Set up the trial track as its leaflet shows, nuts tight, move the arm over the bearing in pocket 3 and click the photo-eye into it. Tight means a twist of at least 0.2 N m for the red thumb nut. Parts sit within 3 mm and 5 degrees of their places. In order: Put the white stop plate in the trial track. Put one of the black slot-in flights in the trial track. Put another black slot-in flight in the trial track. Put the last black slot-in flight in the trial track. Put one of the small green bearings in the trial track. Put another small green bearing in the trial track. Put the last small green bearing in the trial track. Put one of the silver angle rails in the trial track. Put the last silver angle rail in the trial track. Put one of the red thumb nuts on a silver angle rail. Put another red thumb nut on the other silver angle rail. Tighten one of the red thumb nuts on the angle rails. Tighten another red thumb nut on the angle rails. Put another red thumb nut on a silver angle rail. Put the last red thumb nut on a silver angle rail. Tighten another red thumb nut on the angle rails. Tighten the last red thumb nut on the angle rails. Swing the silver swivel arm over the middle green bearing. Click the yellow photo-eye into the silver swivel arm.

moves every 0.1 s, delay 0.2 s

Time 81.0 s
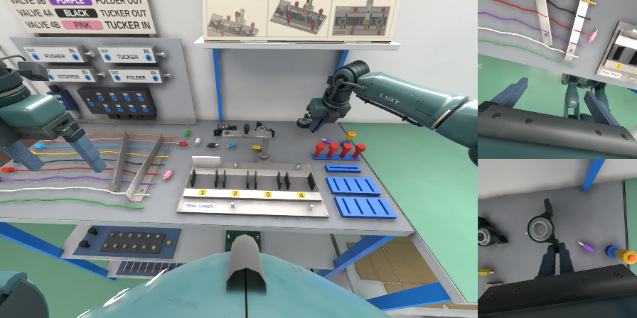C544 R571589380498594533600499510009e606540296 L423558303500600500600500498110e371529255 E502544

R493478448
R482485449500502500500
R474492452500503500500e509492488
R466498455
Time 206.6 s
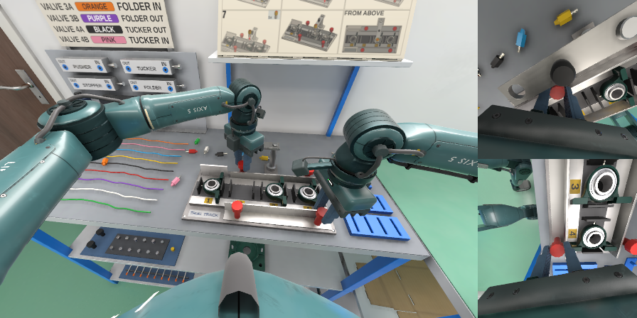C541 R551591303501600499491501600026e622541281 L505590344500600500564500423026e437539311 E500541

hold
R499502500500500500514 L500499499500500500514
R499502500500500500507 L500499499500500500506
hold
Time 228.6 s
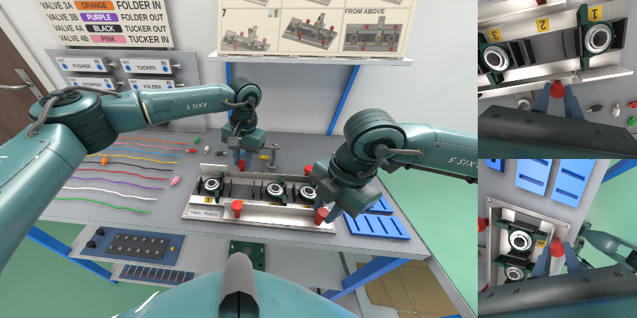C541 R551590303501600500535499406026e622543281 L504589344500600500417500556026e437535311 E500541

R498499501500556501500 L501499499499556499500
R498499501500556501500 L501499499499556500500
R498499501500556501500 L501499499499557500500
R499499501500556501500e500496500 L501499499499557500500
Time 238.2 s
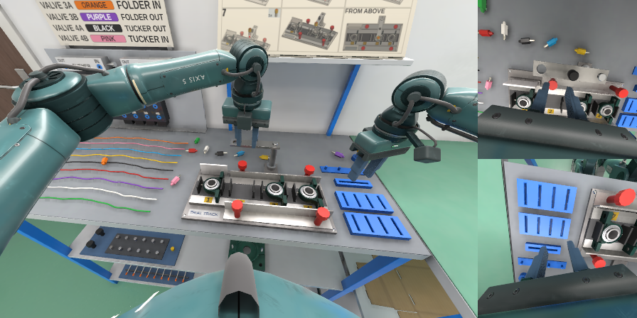C541 R583583327500600499404500471041e629540270 L507572348503599512598500479031e439528310 E500541

R530501526501481499500 L507494509504518498500
R527501524501480500500 L507494508504518498500
R525502522501480500500e495497508 L508494507504518498503
R524503522501481499500 L507494507503517497500
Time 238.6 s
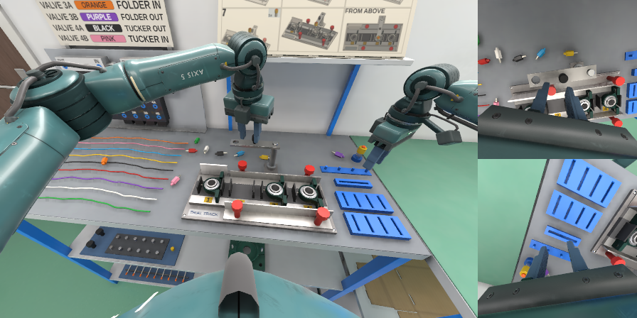C541 R597583338500600499416499445038e628540272 L510569351509598516589500454031e439528310 E500541

R522503522501481499500 L506497507502515497496
R521504521500481500500 L504502505502511498500
R519504521500481500504 L503504503502506499500
R516503520500480500500
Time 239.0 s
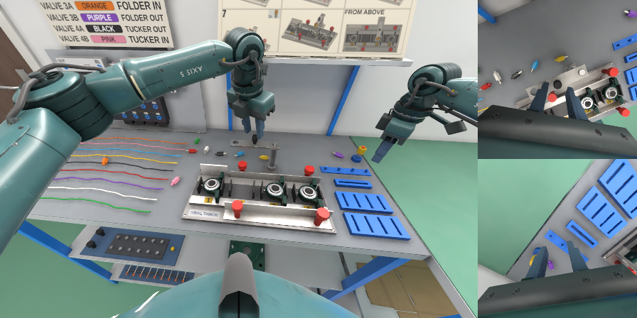C541 R607584348500600499435499424038e626540276 L513567354517597517575499433030e439528310 E500541

R511503520500481499500
R507504522501481499500
R501506523501481500500
R493506522501481500500
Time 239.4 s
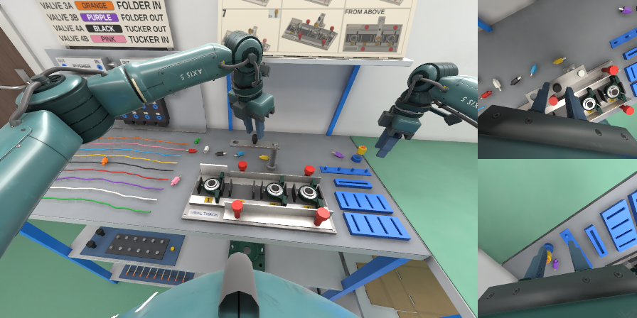C541 R613586356500600498458498409042e621540283 L514568355518597518571500429030e439529310 E500541

R488506519500483500503
R488505514500486500500
R493503508500492500496
R497501504
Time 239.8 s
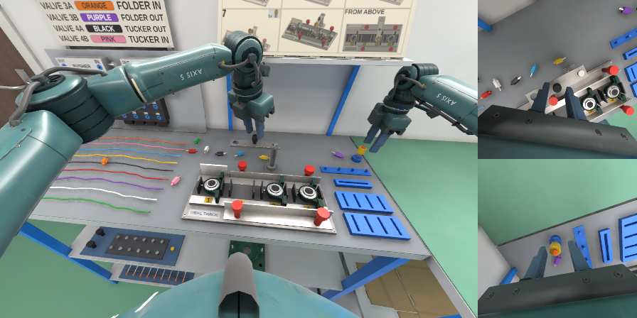C541 R611588365500600499484499401044e614540291 L514568355518597518571500430030e439529310 E500541

R500500501501499499500
R500500500
R500500500500500500500
hold
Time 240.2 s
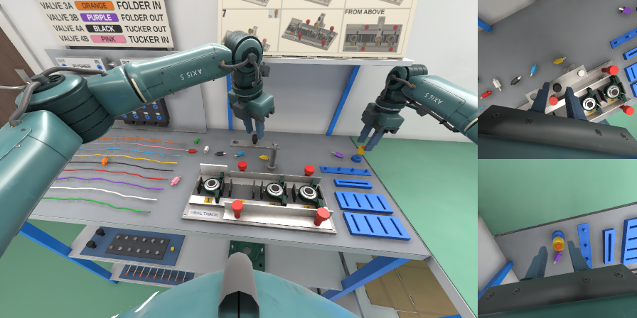C541 R609589367500600499491499400040e612540293 L514568355518597518571500430030e439529310 E500541

R500500500
hold
hold
R500505499 L500505500500501500500
R500511498 L501510500
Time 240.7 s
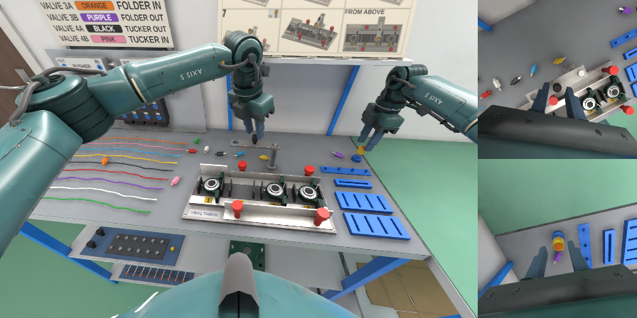C541 R609589367500600499491499400040e612540293 L514568355518597518571500430030e439529310 E500541

R500514498 L501513501
R500512499 L501511500
R500507500 L500507500
hold
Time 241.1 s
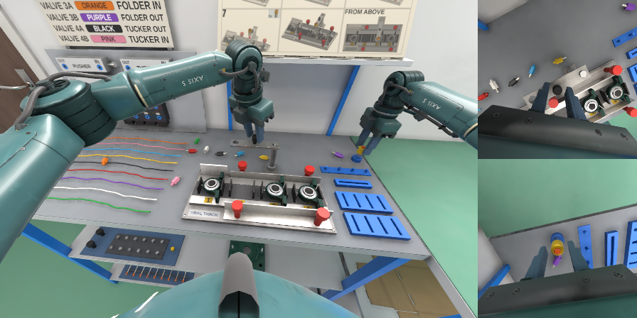C541 R609593367500600499491499400040e612542292 L514572355519597518570500429030e438531311 E500541

hold
R500500500500500500460 L500500500499500500469
hold
L500500500500500500500
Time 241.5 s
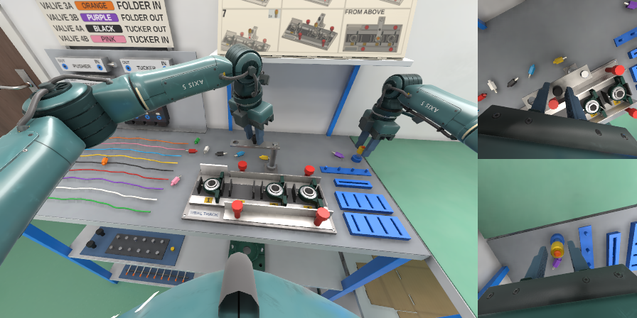C541 R609594367500600499491499400040e612542292 L514573355519597518570500429030e438532311 E500541

hold
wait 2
R500498500 L500499499
R500491500 L500499498500496500500
R500485500 L500499496500492500500
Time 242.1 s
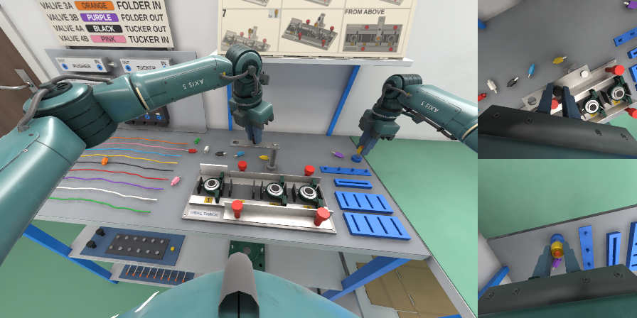C541 R609594367500600499491499400023e612542292 L514573355519597517570499429017e438532311 E500541

R499488500 L500499493500487500500
R500495500 L500499491500484500500
R500499500 L501499490500482500500
L501499490500481500500
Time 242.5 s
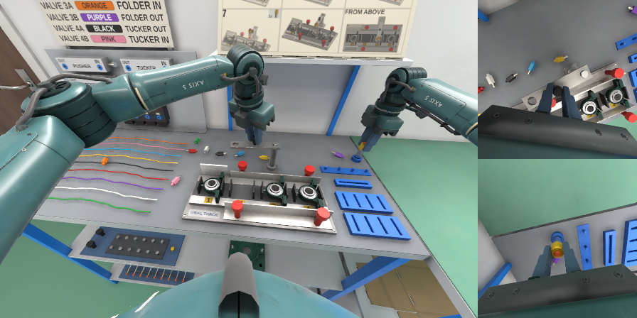C541 R609590367500600499491499400023e612541292 L514573354517597519576499434017e438531311 E500541

L502499490500482500500
L503499490500482500500
L504499490500482501500
L504499490500482501500
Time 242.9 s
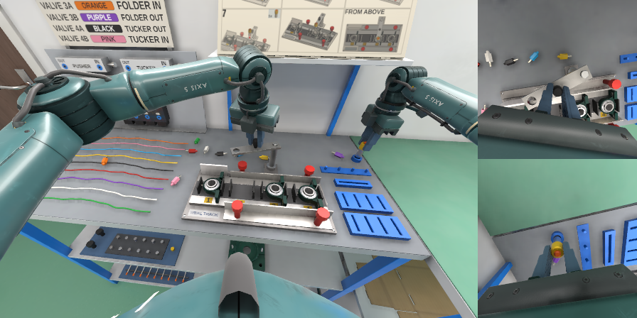C541 R609590367500600499491499400023e612541292 L514573350511597523591499459017e439530310 E500541

L505499490500482500500
L506499491500482500500
L506499491500482500500
L507499491500482500500
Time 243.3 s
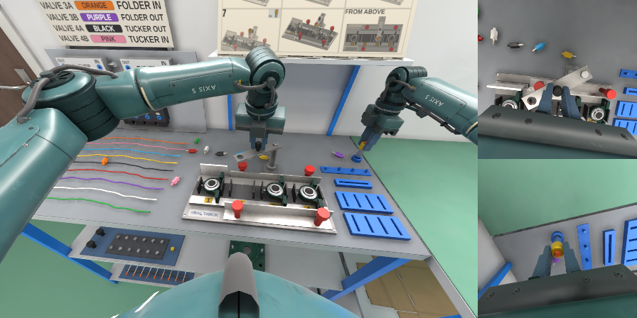C541 R609590367500600499491499400023e612541292 L516573346504597525599500485017e442528310 E500541

L508499492500482500500
L508499492499482500500
L509499493499483500500
L509499493499482500500
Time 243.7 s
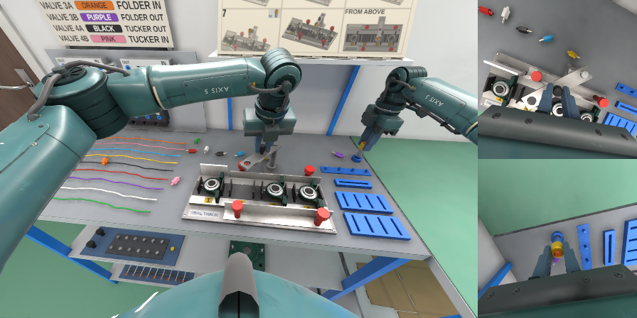C541 R609590367500600499491499400023e612541292 L518573343498597526600500508017e447527310 E500541

L510499494500482500500
L510499494500482500500
L510499495500483500500
L510499496500483500500
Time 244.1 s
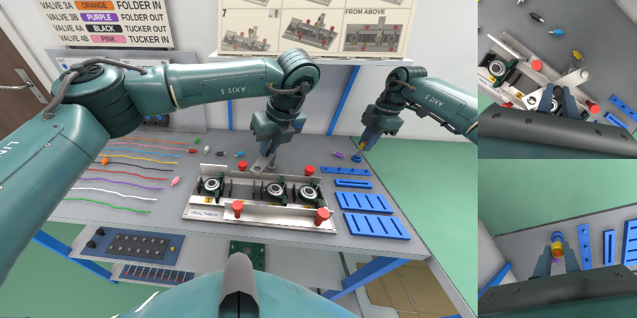C541 R609590367500600499491499400023e612541292 L521573340490597524593500538017e454526310 E500541

L511499496500482500500
L511499497500483500500
L509499498500486500500
L507499499500490500500
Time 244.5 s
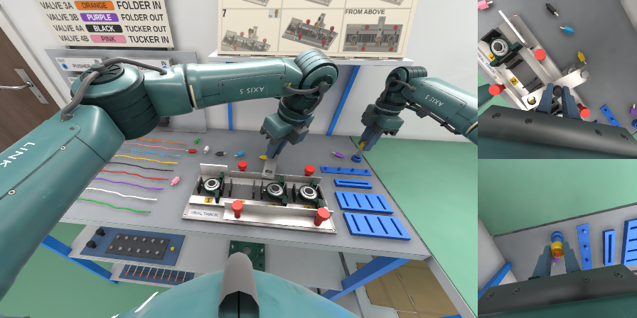C541 R609590367500600499491499400023e612541292 L525573339484597520580500560017e462525308 E500541

L505499499500495500500
hold
hold
R502495494500496500500 L502499499500501500514
